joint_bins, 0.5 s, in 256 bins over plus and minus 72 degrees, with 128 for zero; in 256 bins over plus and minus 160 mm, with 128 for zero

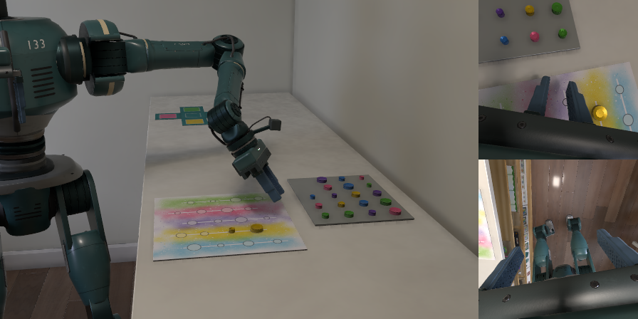R joints 113 28 -85 112 -65 96 -94, 347 -61 281, 0 0 -100, 0 -100 0, 110. L joints 96 90 -118 119 -139 69 93, 400 504 55, 38 44 -81, 75 -66 0, 26. Torso joints 418. Base. Camera 1334 -53 510, -85 42 -33, 45 90 0

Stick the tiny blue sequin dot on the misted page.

128 128 128 128 128 128 128 255 132 145 127 109 137 108 96 60 127 128 128 128
